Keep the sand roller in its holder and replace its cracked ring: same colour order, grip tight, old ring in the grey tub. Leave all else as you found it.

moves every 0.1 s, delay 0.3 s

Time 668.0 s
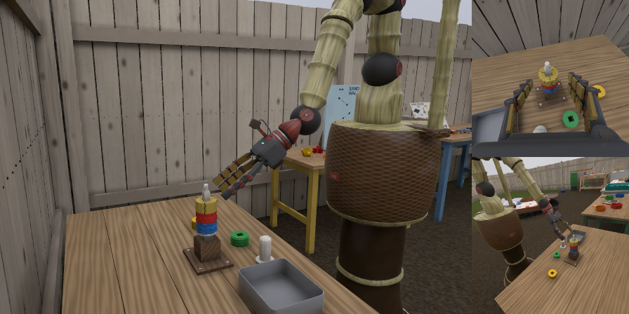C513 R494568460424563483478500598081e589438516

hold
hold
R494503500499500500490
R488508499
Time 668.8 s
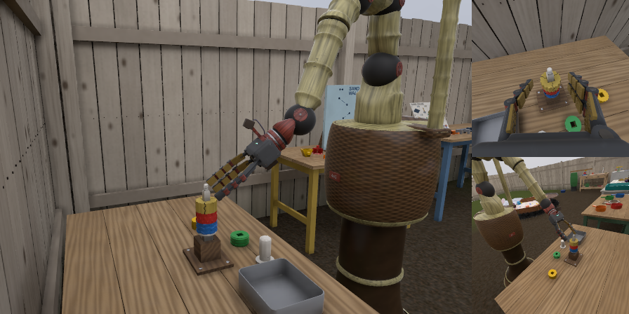C513 R488570458424563483478501598080e585441514

R495502501
hold
hold
R501499501500500501472
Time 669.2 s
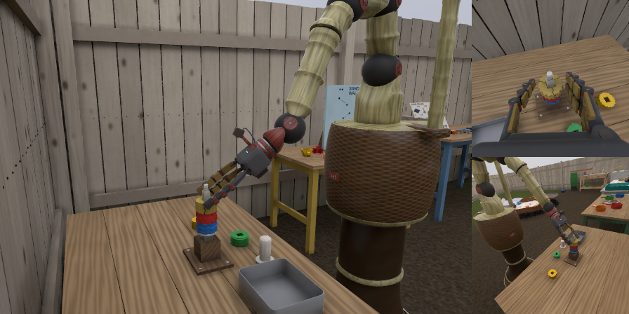C513 R483574457424563483478501598071e582445513

hold
hold
hold
hold
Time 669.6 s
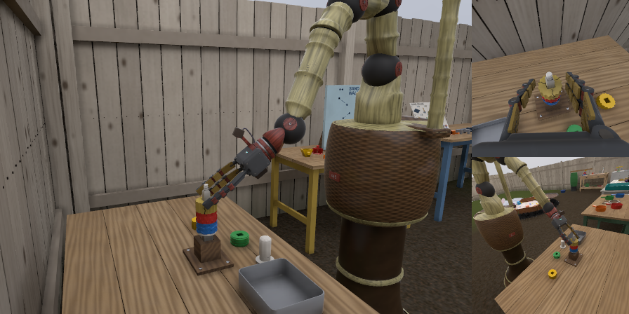C513 R483574457424562483478500598070e582446512

hold
hold
hold
hold
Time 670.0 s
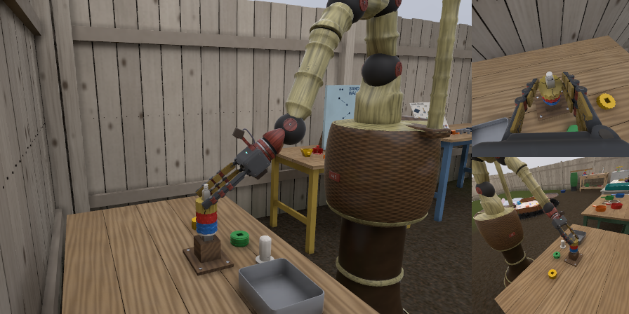C513 R483574457424562483478500598054e582446512

hold
R501485502
R501471502
R501461502
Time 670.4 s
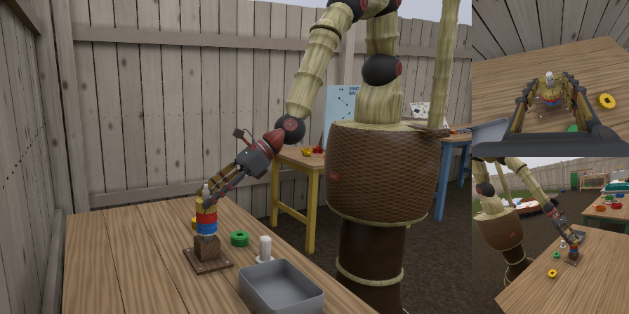C513 R483574457424562483478500598053e582446512

R501460502
R502458499
R506462495500499499500
R518478480500497500500
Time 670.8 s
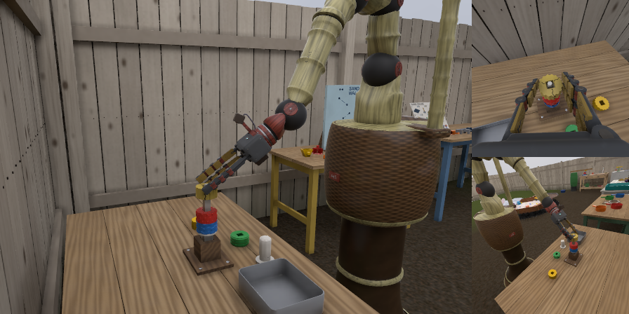C513 R484560458423562482478501598053e585435516

R530496466500496500500
R536509459500495500500
R535513458500494500500
R534520462500494500500
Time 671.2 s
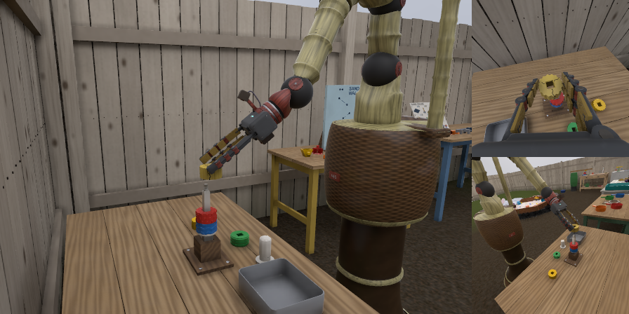C513 R491551450425562480475500597053e590428514

R532526465499494500500
R530531468499494500500
R528534470499494500500
R526538471499494500500
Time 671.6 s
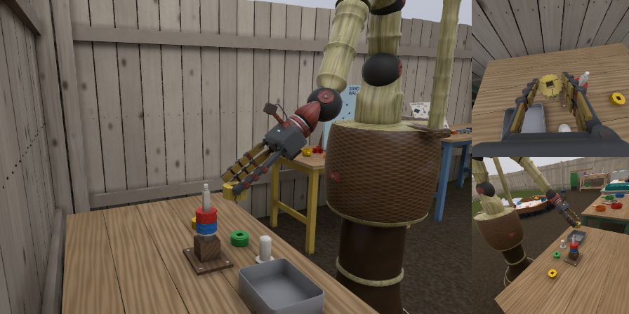C513 R504558434426563475468500595053e593432507

R525539472499494500500
R524540473500494500500
R522540476500495500500
R515535485
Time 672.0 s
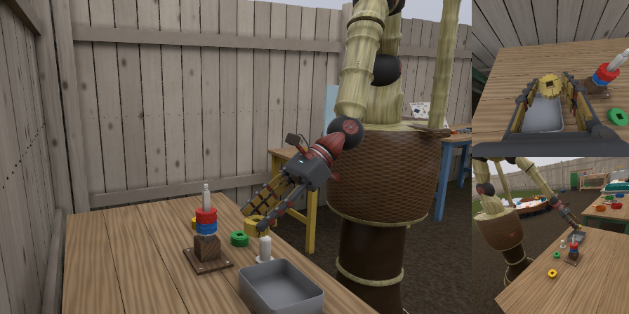C513 R516576419428562469460500592053e596448495

R507527495499498500500
R501513501
R500502502
hold
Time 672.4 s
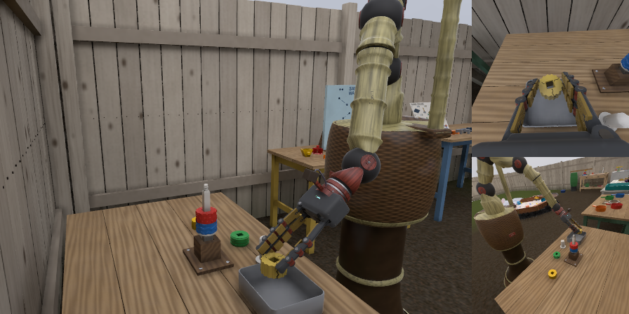C513 R523591411429562466456500590053e597459488

hold
R500510501
R500521501500500499500
R500528502
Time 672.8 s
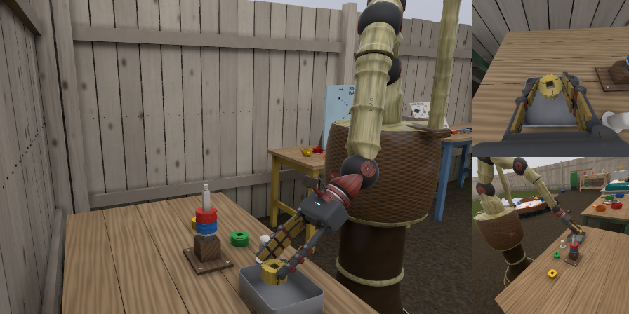C513 R523593411430562465455500590053e596462488

R500526501500500500500
R501520502
R502512501500500500515
R501505502
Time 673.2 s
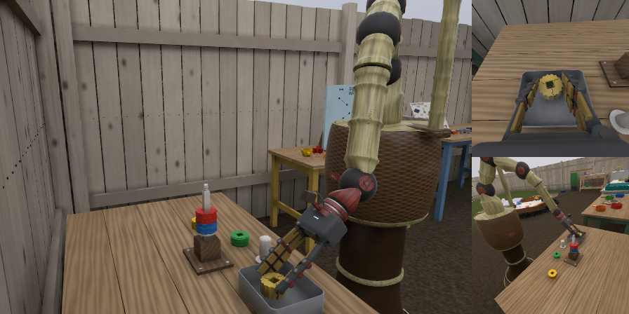C513 R522603411430563465456500590053e595468486

hold
hold
hold
hold
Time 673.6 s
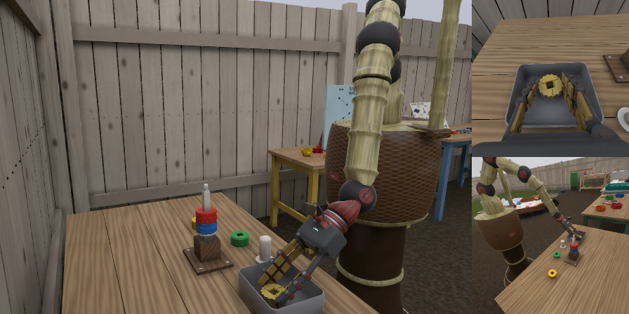C513 R523608411430563466456500590053e595474484

hold
R501497501
hold
hold
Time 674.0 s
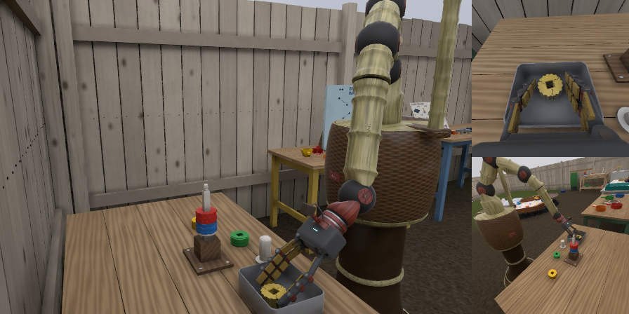C513 R523608411430563466456500590069e595474484

hold
R500484501
R500468502500500500516
R498455506499501500500
R496454515500502500500
R489466530500504500500
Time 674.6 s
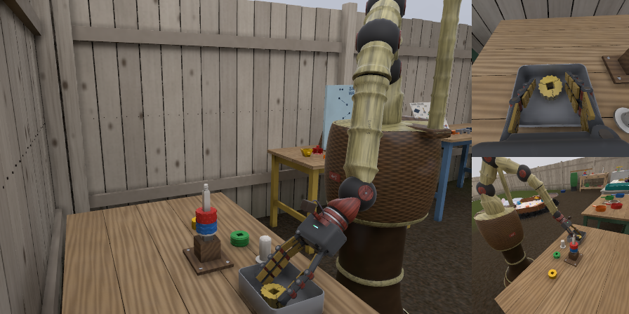C513 R523602411430563465456500590069e595469486

R482482545500506500500
R479493553501507500500
R478494554501507500500
R479496554500507500500
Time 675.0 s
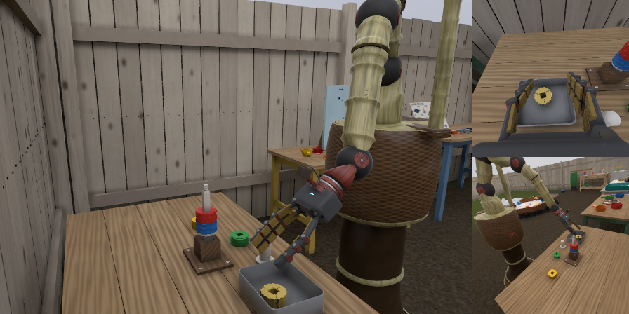C513 R518589423429563469460501592084e595456494

R479497554500507500500e490497522
R479499554500507500500e489500521
R479501554500508500500e487499517
R479504553501508500500
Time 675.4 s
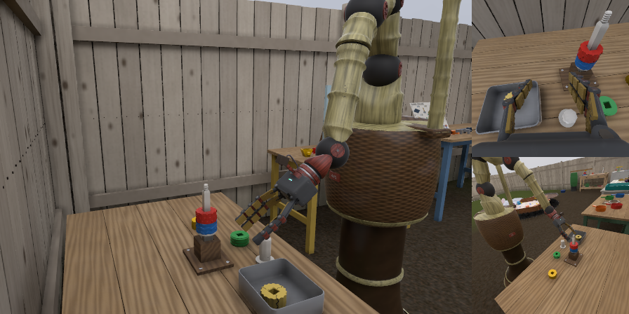C513 R509588445427563476469501595085e590452504

R480507552501507500500
R481510553500507500500
R480509553500507501500
R480512552501507501500
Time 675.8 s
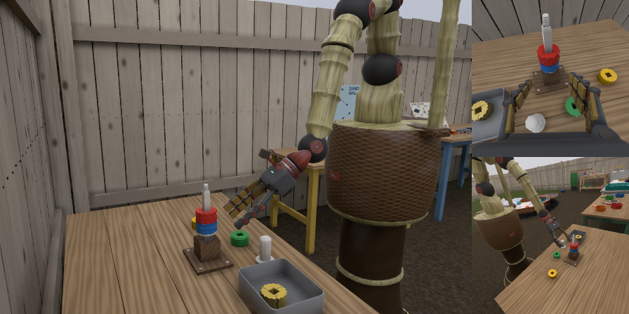C513 R500590468425564484479500598085e585452513

R481514551501507500500
R481514550500507500500
R481513549500507500500
R486511541500506500500
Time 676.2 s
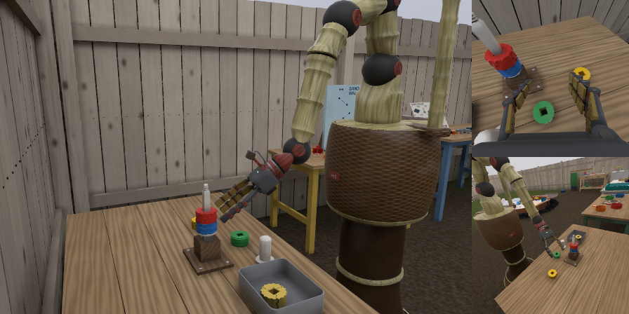C513 R492595487424564490487500599085e581455519

R490507529500504501500
R495503515
R499500505501501500500
hold
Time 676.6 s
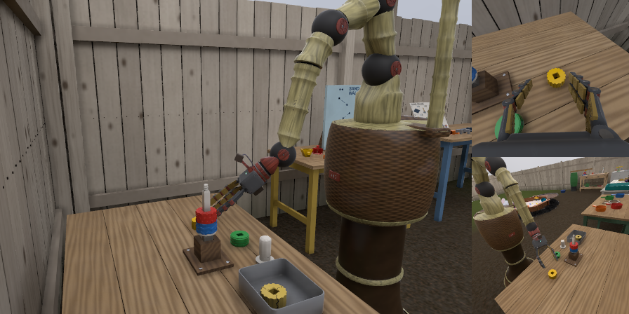C513 R484601505423564496496501600085e574459527

hold
R494502501500500500488
R487507501
R483512501
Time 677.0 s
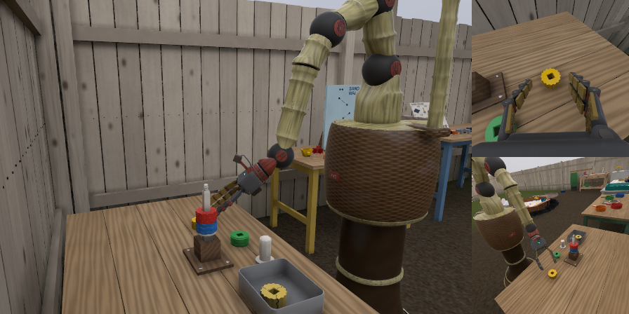C513 R484602507423564498497500600085e573461528

R483513501
R486510501499500501500
R490506501
R495503502
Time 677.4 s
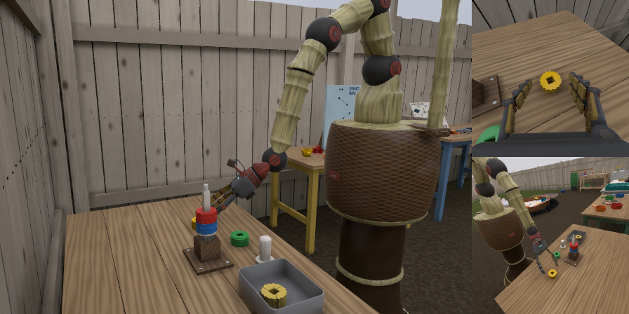C513 R477607508423564498497500600080e569466528

hold
hold
R501498501500500500470
hold
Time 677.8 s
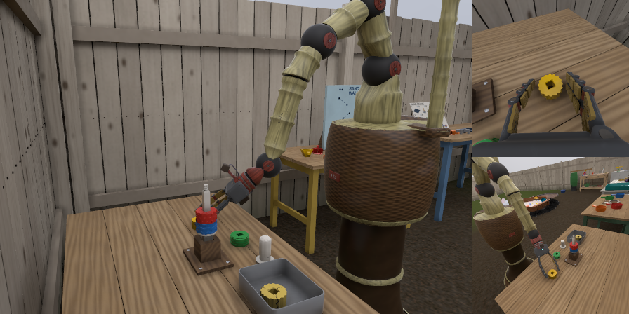C513 R474609508423564498497500600073e567469528

hold
R501499501
hold
hold
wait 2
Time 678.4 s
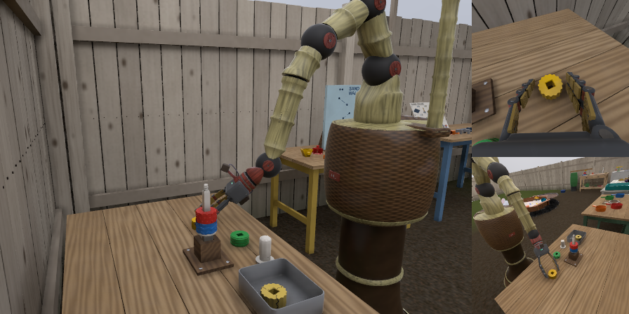C513 R474609508423564498497500600069e567469528

hold
hold
hold
hold
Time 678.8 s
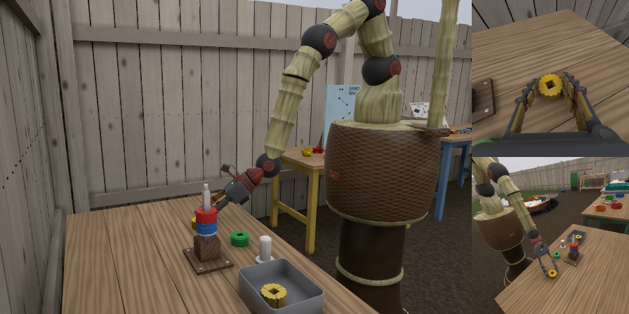C513 R474609508423564498497500600054e567469528

R501485501
R501471500
R501458494
R503453488
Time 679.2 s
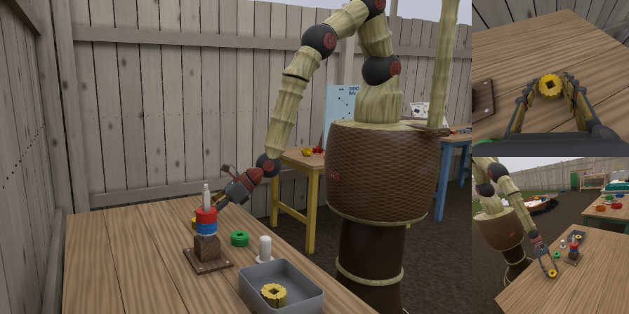C513 R474609508423564498497500600054e567468528

R504451481
R504452476
R504453475
R504453474
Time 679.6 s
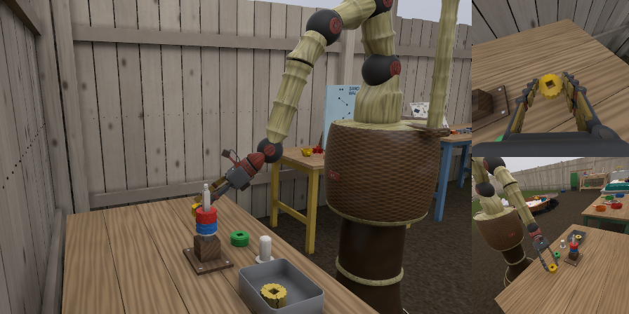C513 R475594505423564498497500600054e571457529

R505454473
R506455471500499500500
R507457468
R507460464
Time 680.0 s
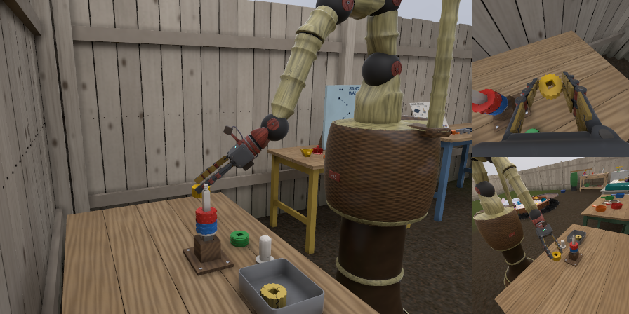C513 R477572493423564498497500600054e579438525

R507468459
R508475455
R509483454500499500500
R509489456
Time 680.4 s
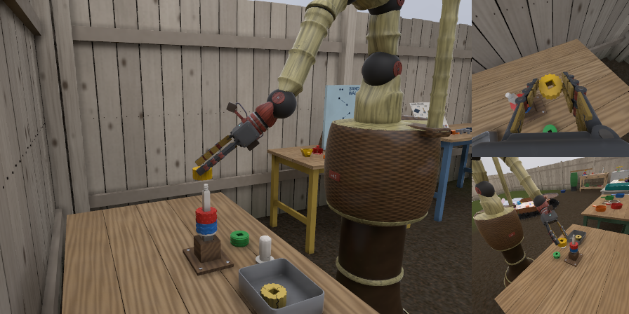C513 R479555478423563497497500600054e583427519

R507501471
R504509486
R501508498
R500501501
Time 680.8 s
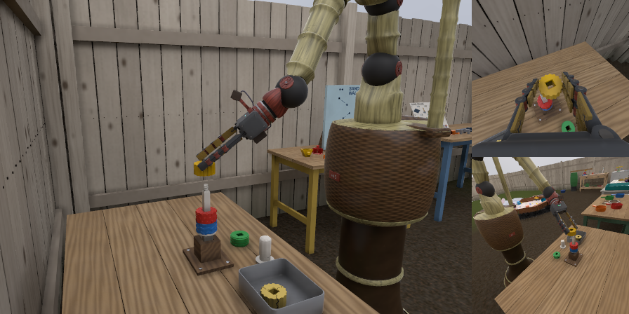C513 R483550459423564497496500600054e584426510

hold
hold
R502505501
R502512502
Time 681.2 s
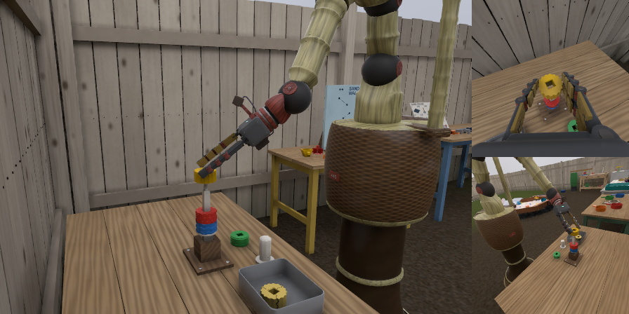C513 R483553457423564497496500600054e583428509

R502516502500499500500
R501516502
R501517502
R501519501
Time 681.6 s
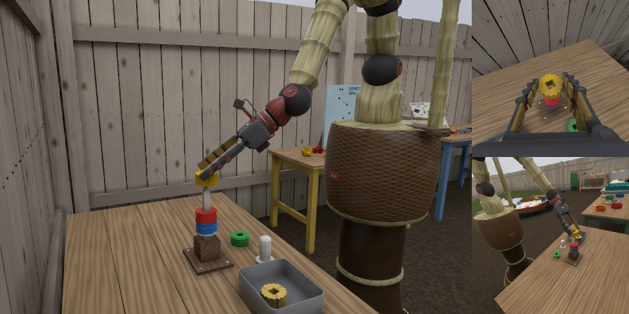C513 R484557457423564497496500600054e582432508

R501522501
R501524502
R501518502
R501512502
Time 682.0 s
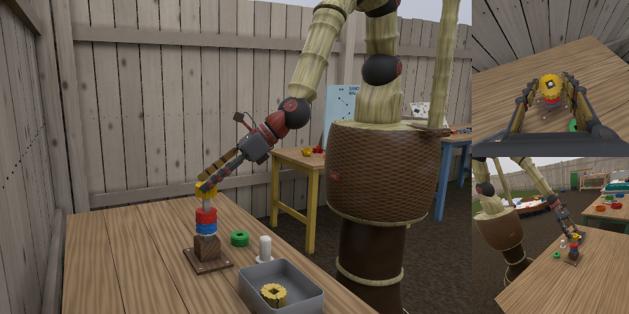C513 R484566457423564496495500600054e580438505

hold
R501500501
hold
R501499501
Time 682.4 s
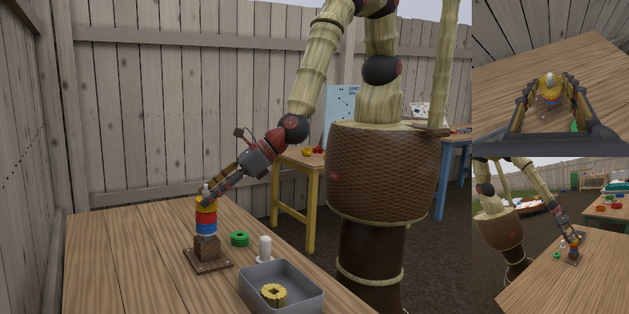C513 R484574457423564496495500600054e579443504

R501499501500500499521
hold
hold
hold
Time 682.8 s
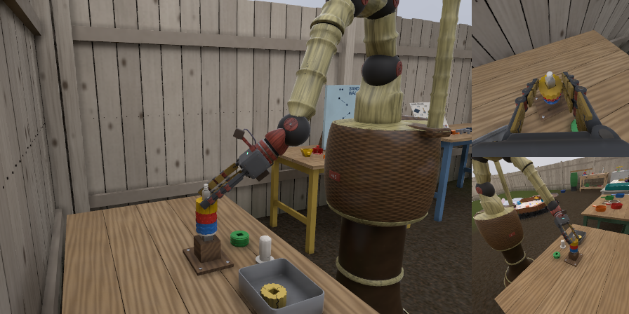C513 R484574457423564496495500600054e579443504

hold
hold
hold
hold
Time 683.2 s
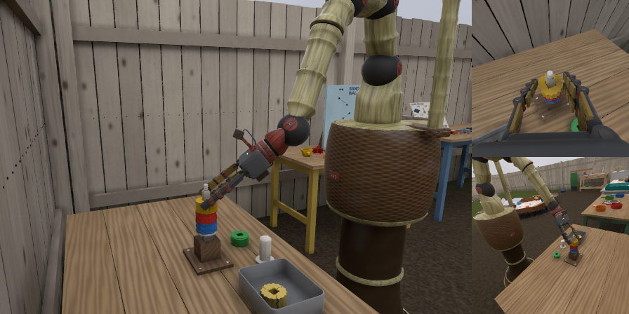C513 R484574457423564496495500600067e579443504

R502497502
R511490502
R521484504500500500510
R531490510
R535504519500499500500
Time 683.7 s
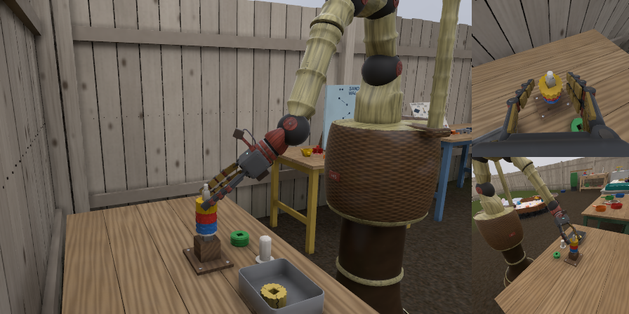C513 R484574457423564496495500600075e580442504

R533522525500497500500
R527533528500497499500
R524539529500497499500
R523538528
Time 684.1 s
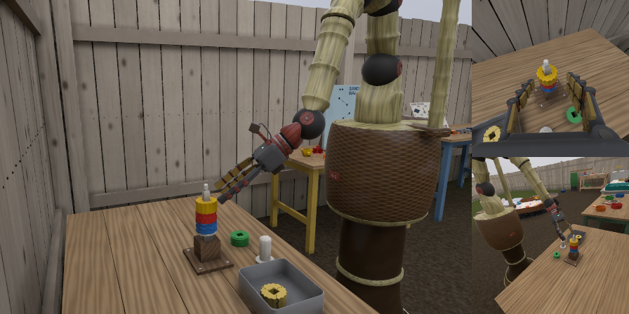C513 R496571461423564496494500600076e586438507

R525538528500497499500
R525535527500497499500
R520528523500498500500
R514519516500499500500
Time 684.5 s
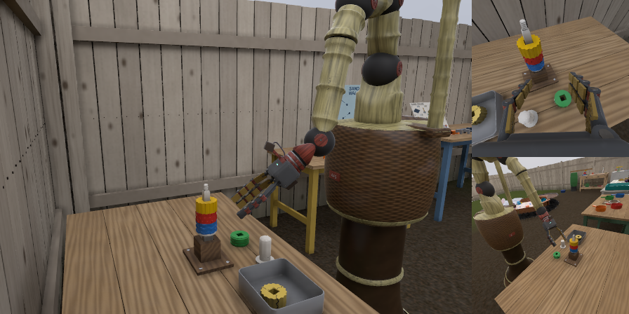C513 R508589474424565492490500599085e587449510

R507509508
R503502503
Re491497492
hold
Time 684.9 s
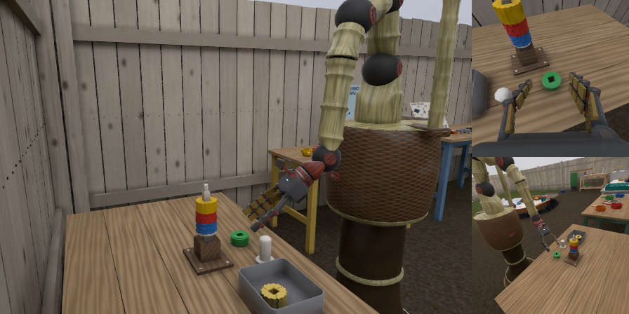C513 R515600482425565490487500599085e588455511

Re493498495
hold
hold
R494504501500499500488
